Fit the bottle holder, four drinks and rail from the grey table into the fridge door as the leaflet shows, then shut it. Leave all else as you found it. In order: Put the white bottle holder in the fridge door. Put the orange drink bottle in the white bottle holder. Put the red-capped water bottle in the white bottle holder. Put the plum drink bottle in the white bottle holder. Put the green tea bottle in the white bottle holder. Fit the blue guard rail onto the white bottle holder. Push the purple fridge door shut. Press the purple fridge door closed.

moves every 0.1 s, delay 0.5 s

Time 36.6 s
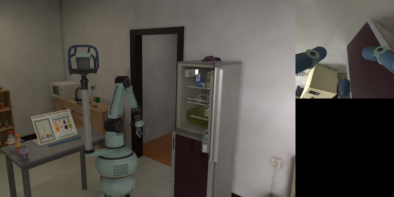C513 R482709807524597502561484577060t500462647i532519647m467519647e445575764

R403509506509485511500
R404508496508486512500
R406508486506487513500
R410506478504488513500
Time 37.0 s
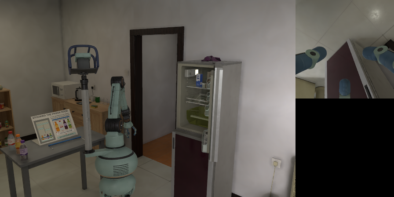C513 R450714821515597518547476585060t500462647i532519647m467519647e434577768

R419504472503488513500
R429503470502489512500
R442501471500491511500
R454500474500492510500
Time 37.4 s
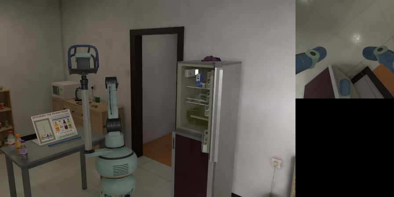C513 R408717823495595530532473591060t500462647i532519647m467519647e420578769

R466500478500493507500
R479500485499496505500
R490500493499498503500
R497500498
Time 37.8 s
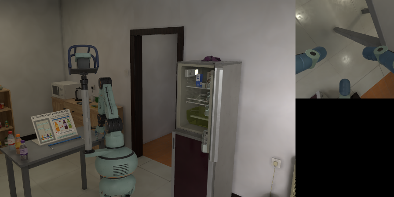C513 R378718812477592532523474594060t500462647i532519647m467519647e408578766

hold
hold
R491499498501499502500
R480498497501497504500
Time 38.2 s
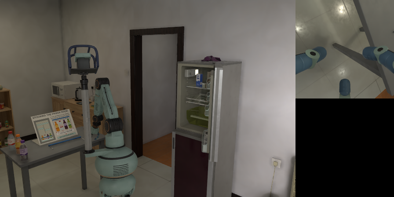C513 R362717803465589528517476596060t500462647i532519647m467519647e402579764

R470497496502495506500
R463496495502494508500
R454495493503493510500
R446493491503492511500
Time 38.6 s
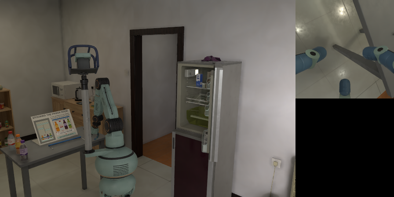C513 R362717802464589528516477596060t500462647i532519647m467519647e402579764

R443492489503491512500
R442491488503490513500
R441490487504491514500
R442489486504491514500
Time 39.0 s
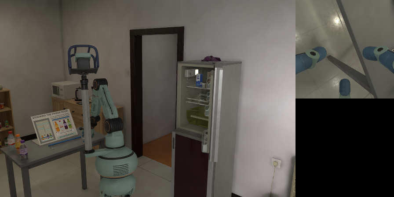C513 R349716800455585527512475596060t500462647i532519647m467519647e398580763

R442488485503491513500
R442488485503491514500
R443487485504491514500
R443487484504492514500
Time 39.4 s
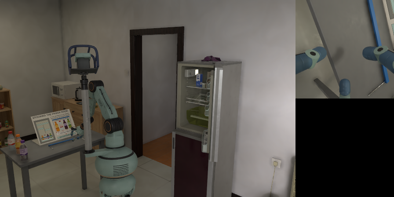C513 R324712795438575524504473596060t500462647i532519647m467519647e389584762

R443488484504492514500
R442488484504492514500
R443488484504493515500
R443487484504494515500
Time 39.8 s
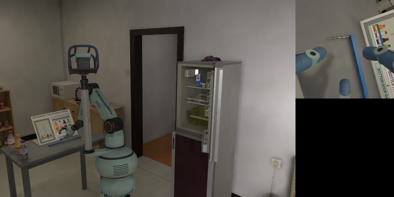C513 R295706787420558517497467594060t500462647i532519647m467519647e379590761

R445488485505495515500
R448489485505495515500
R455491486505496513500
R464493489504497511500
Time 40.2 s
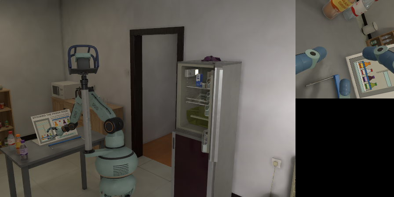C513 R270700780409540510493461592060t500462647i532519647m467519647e369598758

R474495492503498509500
R482496494502499507500
R491498497
R497500499
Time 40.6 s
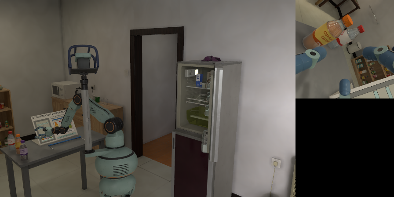C513 R246694772402519504495454589060t500462647i532519647m467519647e358610755

hold
hold
R492502500t500501500i499499500m501499500
R482505499t500506499i492495498m508495498
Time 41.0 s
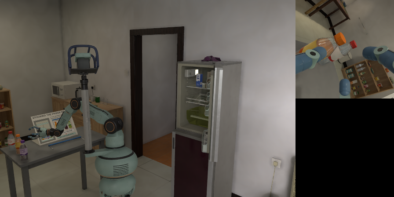C513 R236692768400507502498450587060t500462647i532519647m467519647e352619753

R474508499t500503500i497499500m503498500
R469508500t500508498i489494497m511494497
R469507500t500500501i502501501m499501501
R473505500
R474504500t500497501
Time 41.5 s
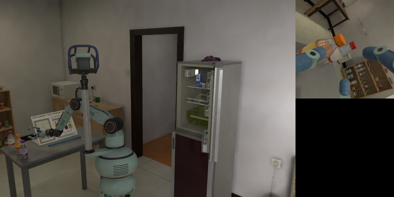C513 R234692768400507502498450587059t500462647i532519647m467519647e351621753

R476503501
R479503501
R483501501
R491500500
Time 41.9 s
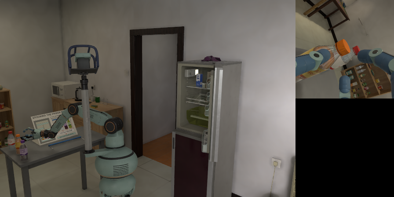C513 R223695768400507502498450587045t500468646i525515645m474515646e346632751

hold
R500500500
hold
Rt500505500i495497500m505497500
